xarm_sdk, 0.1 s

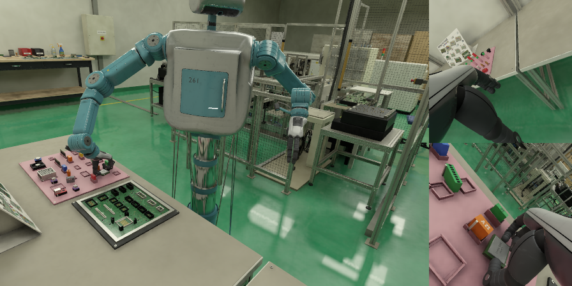R 246 -419 0, 0 -1 -100, -95 32 -1, 20, tips 17 22 106, 17 71 108, 6 44 68. L 256 376 229, 0 0 -100, -100 0 0, 96, tips 15 12 123, 21 -106 124, 4 -106 125. Base. Camera 1200 255 622, -91 -16 -38, -20 98 6
right.set_servo_cartesian([246.4, -419.0, -0.1, -179.7, -0.2, -108.8])
right.set_gripper_position(177)
right.move_thumb(16.8, 22.1, 106.5)
right.move_index(17.0, 70.6, 107.5)
right.move_middle(6.4, 43.7, 67.9)
left.set_servo_cartesian([256.5, 376.5, 229.3, 180.0, -0.1, -90.0])
left.set_gripper_position(850)
left.move_thumb(15.1, 12.0, 123.1)
left.move_index(21.2, -105.6, 124.2)
left.move_middle(4.1, -106.2, 125.3)
base.move(0.0, 0.0, 0.0)

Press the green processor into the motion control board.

right.set_servo_cartesian([246.3, -419.2, 10.3, -179.7, -0.2, -108.9])
right.set_gripper_position(46)
right.move_thumb(16.8, 29.1, 104.4)
right.move_index(18.0, 62.6, 104.5)
right.move_middle(6.4, 43.8, 66.1)
left.set_servo_cartesian([256.5, 376.4, 229.4, 180.0, -0.1, -90.1])
base.move(-0.2, -0.2, 0.0)
